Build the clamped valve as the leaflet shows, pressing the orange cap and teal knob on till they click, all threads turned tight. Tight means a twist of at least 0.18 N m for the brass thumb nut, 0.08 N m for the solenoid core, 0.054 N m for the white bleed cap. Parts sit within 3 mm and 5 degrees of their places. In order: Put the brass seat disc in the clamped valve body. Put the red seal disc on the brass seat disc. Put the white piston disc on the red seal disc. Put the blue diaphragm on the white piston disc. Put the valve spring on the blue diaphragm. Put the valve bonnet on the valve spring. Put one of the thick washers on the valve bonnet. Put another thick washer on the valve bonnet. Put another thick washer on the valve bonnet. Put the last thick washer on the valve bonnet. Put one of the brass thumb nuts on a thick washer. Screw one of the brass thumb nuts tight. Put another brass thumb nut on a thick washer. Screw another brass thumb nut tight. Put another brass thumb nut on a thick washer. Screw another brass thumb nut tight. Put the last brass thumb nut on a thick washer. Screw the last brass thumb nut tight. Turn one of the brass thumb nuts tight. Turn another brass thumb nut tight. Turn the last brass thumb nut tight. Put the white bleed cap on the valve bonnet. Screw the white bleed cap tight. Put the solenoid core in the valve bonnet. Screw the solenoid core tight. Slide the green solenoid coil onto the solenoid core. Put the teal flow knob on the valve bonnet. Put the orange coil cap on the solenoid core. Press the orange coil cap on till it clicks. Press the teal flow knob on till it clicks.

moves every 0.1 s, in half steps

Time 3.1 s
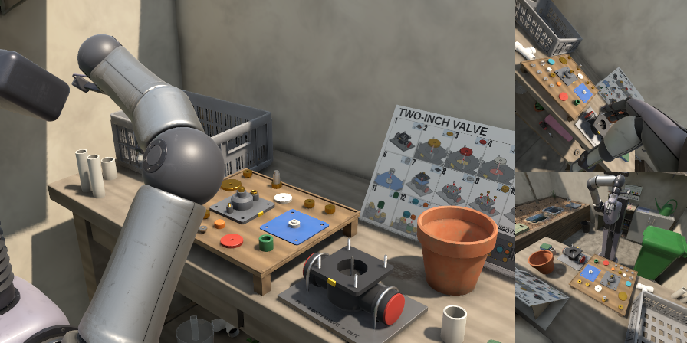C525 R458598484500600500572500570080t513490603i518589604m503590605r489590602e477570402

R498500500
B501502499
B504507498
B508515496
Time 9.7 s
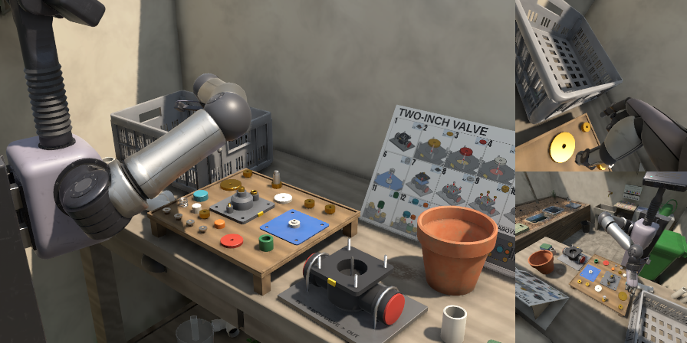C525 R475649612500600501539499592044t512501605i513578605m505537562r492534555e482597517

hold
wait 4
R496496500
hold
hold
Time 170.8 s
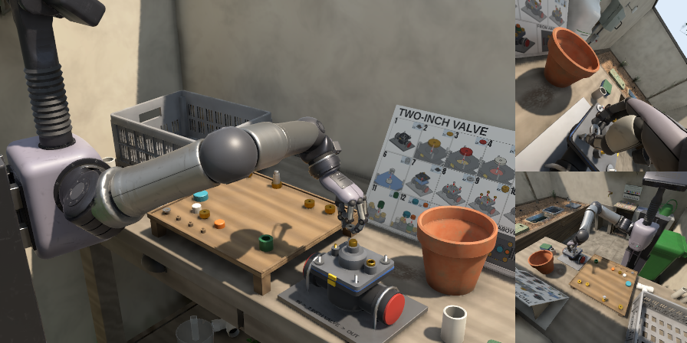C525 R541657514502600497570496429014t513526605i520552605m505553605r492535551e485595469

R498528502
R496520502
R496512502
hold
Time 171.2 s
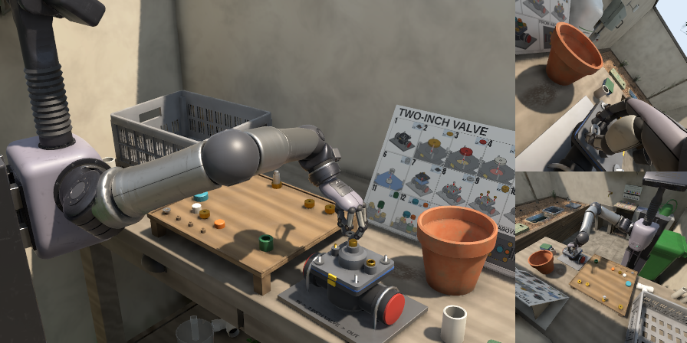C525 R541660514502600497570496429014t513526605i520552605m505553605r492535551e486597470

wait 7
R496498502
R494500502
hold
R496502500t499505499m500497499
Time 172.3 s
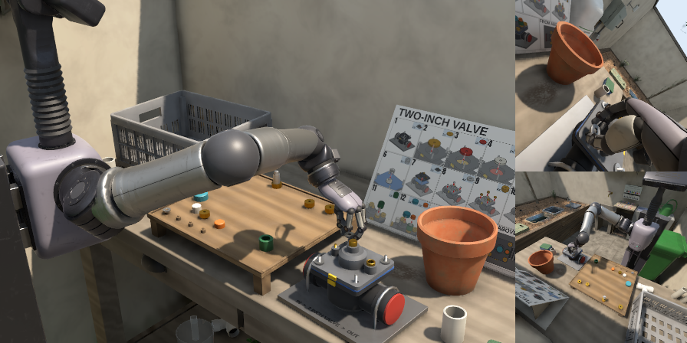C525 R541660515502600497570496429014t513526605i520552605m505553605r492535551e486597470

hold
hold
hold
hold
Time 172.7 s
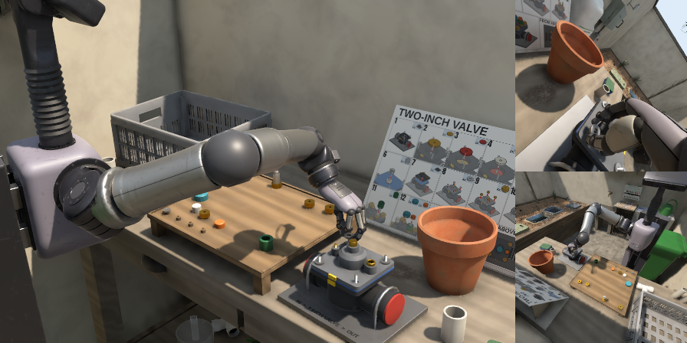C525 R540661514502600497570496429014t512526605i520552605m506553605r492535551e486597469

Rt501506498
hold
hold
hold
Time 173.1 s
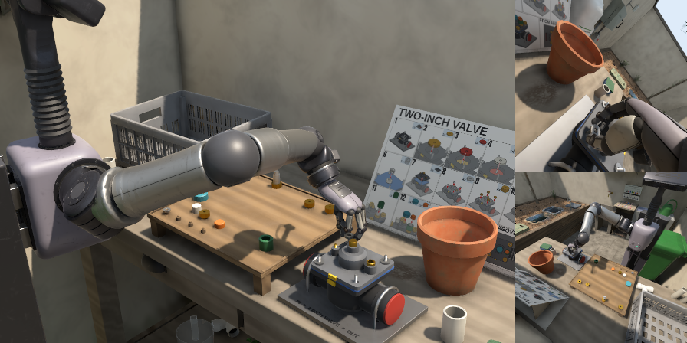C525 R540661514502600497570496429013t513526604i520552605m506553605r492535551e486597469

R498500502
R498502502
R498504502
R498506502
R498506500e502510496
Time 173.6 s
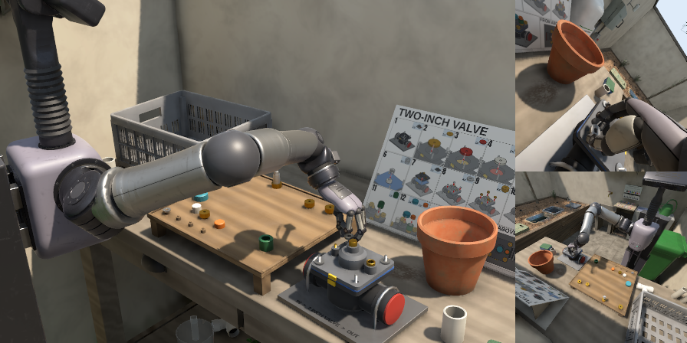C525 R540662514502600497570496429013t513526604i520552605m506553605r492535551e486597470

R498506500
R498504500
hold
hold
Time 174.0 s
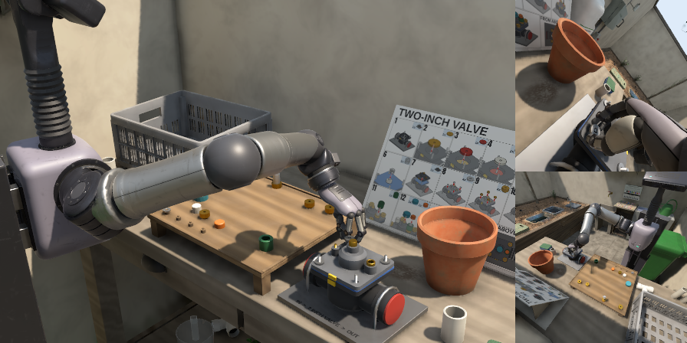C525 R540663514502600497570496429013t513526604i520552605m506553605r492535551e486598469

R498500502
hold
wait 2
R498500502
R498504502
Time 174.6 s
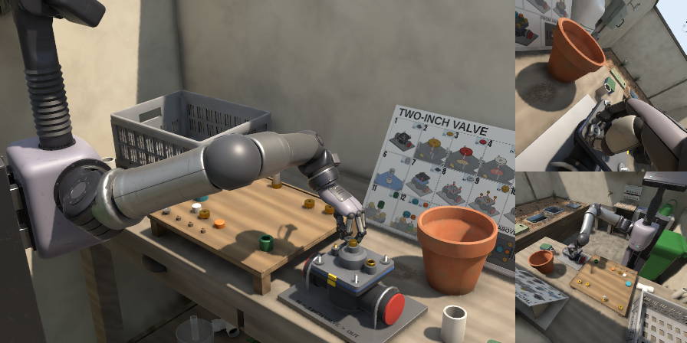C525 R540663514502600497570496429013t513526604i520552605m506553605r492535551e486598469

R498506502t502506499
R498508500
hold
Rt501504499i499498500
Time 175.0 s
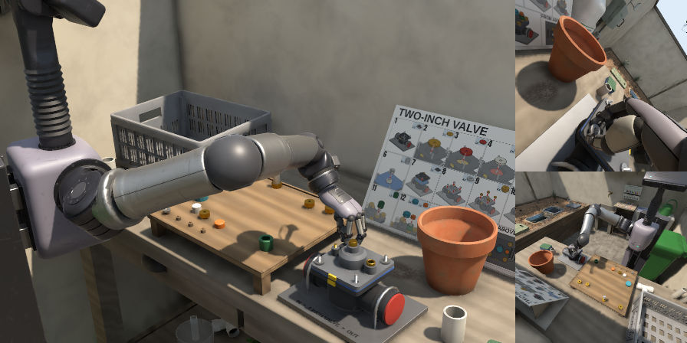C525 R541664514502600497570496429013t514526605i520552605m505553605r492535551e486599470

Rt500501500i500499500m500499500
Rt499499500i500501500m500501500
Rt499498500i500502500m500503500
R498498502t500497500i500503500m500504500
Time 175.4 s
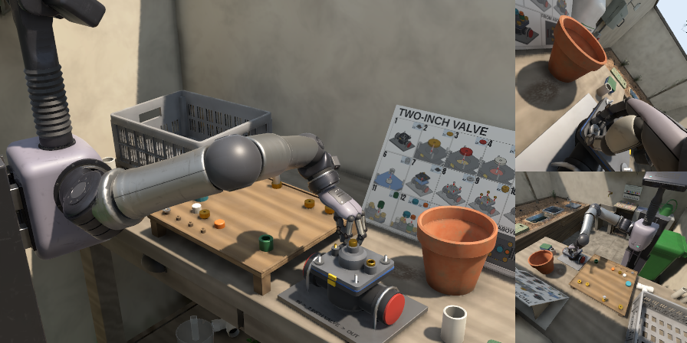C525 R541664514502600497570496429017t513524605i520554606m506554605r492535551e487599469

Rt500496500i500504500m500505500
Rt500494500i500506500m500505500r500499502
Rm500504500r500499503
Rr500499504
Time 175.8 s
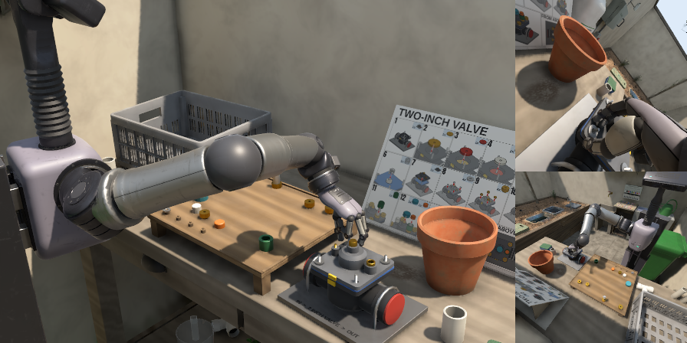C525 R541664514502600497570496429028t513519605i520560606m506560605r492534553e487599470

hold
Rr500500502
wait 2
R498490502
R498482502
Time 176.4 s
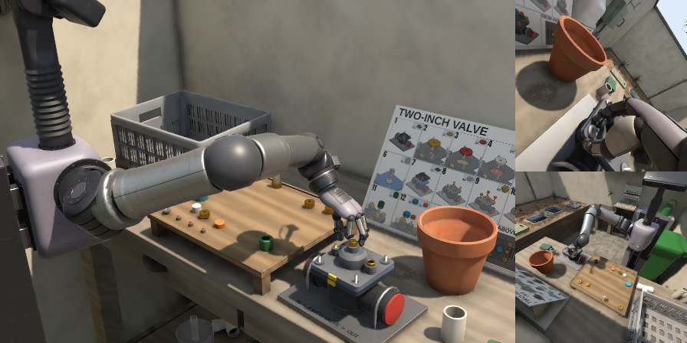C525 R541664514502600497570496429030t513518605i520560606m506561605r492534555e487599470

R498468502
R498458500
R496442500
R494430504
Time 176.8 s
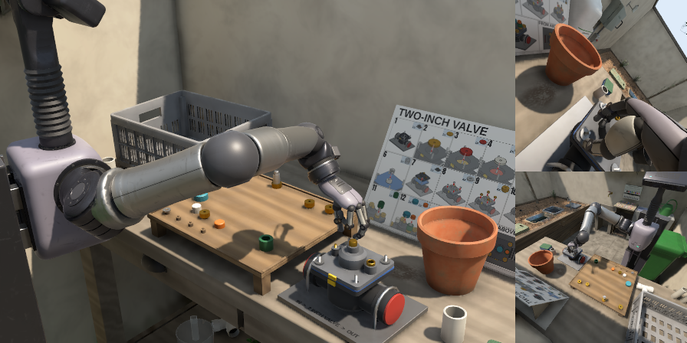C525 R541657514502600497570496429030t513518605i520560606m506561605r492534555e485597469

R473420514500494500500
R450420531500486498500
R419438549500476500500
R396462562500470500500
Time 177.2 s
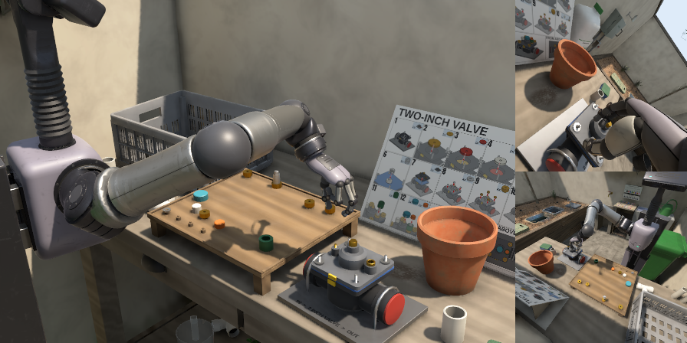C525 R533646519503600497575496434030t513518605i520560606m506561605r492534555e482592468

R382482571500466500500
R375494575500464500500
R373496575500464500500
R373500575500464500500e494476530
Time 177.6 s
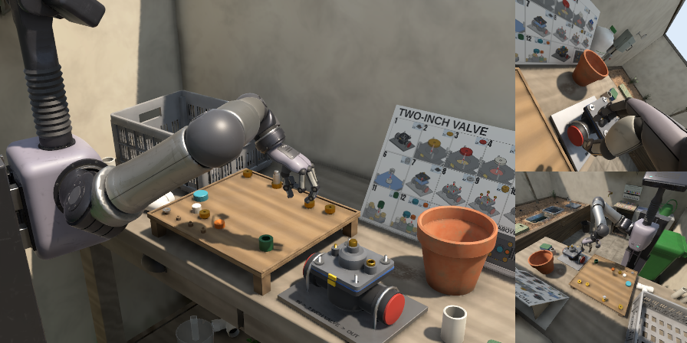C525 R514645530504600498586496450030t513518605i520560606m506561605r492534555e480588469

R373498575500464500500e496474540
R373500577500464500500
R373500577500462502500
R373500577500462502500
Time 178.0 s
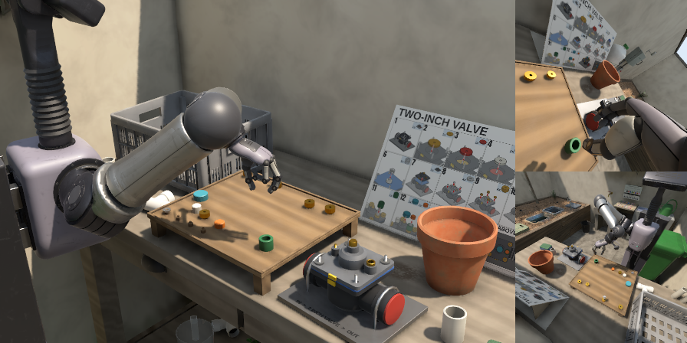C525 R495645542504600499594496468030t513518605i520560606m506561605r492534555e479583476

R373500575500464502500
R373500575500464500500
R373500575500464500500
R373500577500462500500
